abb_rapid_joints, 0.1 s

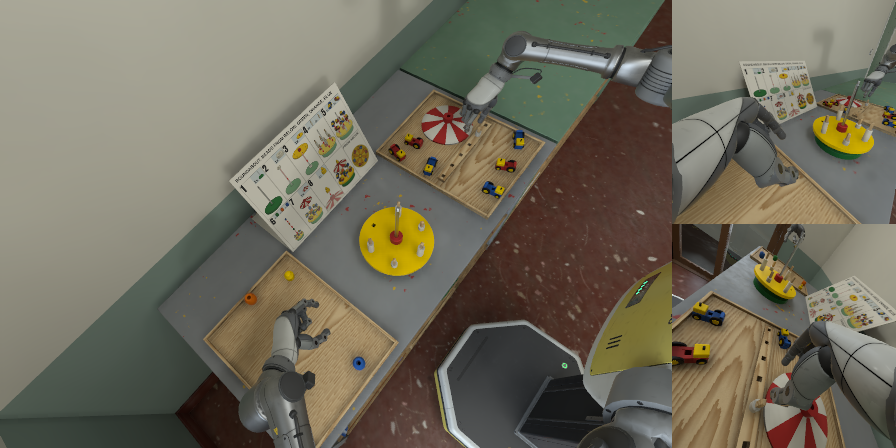R joints 35 63 -34 77 109 -70 -72, 614 -445 96, 1 5 -100, 25 97 6, 25, tips 14 22 134, 16 79 136, 7 47 80, -11 43 71. L joints 18 70 -26 106 116 -41 -8, 568 312 173, -15 -64 -75, -89 41 -18, 31, tips 13 -18 134, 17 -84 135, 7 -47 80, -11 -44 71. Torso joints 821. Base. Camera 340 355 1013, 38 -26 -89, -75 -65 -13
T_ROB_R: MoveAbsJ [34.5,63.4,-34.3,77.2,108.8,-70.4,-71.5], vmax, fine, tool0;
T_ROB_R: g_MoveTo 24.6;
T_ROB_R: Set_thumb [13.9,22.2,134.1];
T_ROB_R: Set_index [15.8,79.3,135.9];
T_ROB_R: Set_middle [7.1,46.8,79.7];
T_ROB_R: Set_ring [-10.6,43.3,71.0];
T_ROB_L: MoveAbsJ [18.4,70.3,-26.0,105.5,115.6,-41.3,-7.6], vmax, fine, tool0;
T_ROB_L: g_MoveTo 31.3;
T_ROB_L: Set_thumb [13.2,-17.8,134.1];
T_ROB_L: Set_index [16.7,-83.8,135.2];
T_ROB_L: Set_middle [7.0,-47.0,79.8];
T_ROB_L: Set_ring [-10.7,-43.5,71.4];
Set_torso [820.9];
Set_base [0.0,0.0,0.0];

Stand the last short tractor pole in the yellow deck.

T_ROB_R: MoveAbsJ [33.7,63.5,-33.1,72.5,109.6,-72.2,-75.8], vmax, fine, tool0;
T_ROB_R: g_MoveTo 25.0;
T_ROB_R: Set_thumb [14.1,22.3,134.1];
T_ROB_R: Set_index [15.8,79.0,135.8];
T_ROB_R: Set_middle [7.1,46.9,79.9];
T_ROB_R: Set_ring [-10.6,43.8,70.7];
T_ROB_L: MoveAbsJ [18.5,70.2,-26.0,105.4,115.6,-41.4,-7.6], vmax, fine, tool0;
T_ROB_L: g_MoveTo 31.5;
T_ROB_L: Set_thumb [13.5,-17.9,134.1];
T_ROB_L: Set_index [16.7,-83.9,135.9];
T_ROB_L: Set_middle [7.0,-47.0,79.9];
T_ROB_L: Set_ring [-10.7,-43.5,71.5];
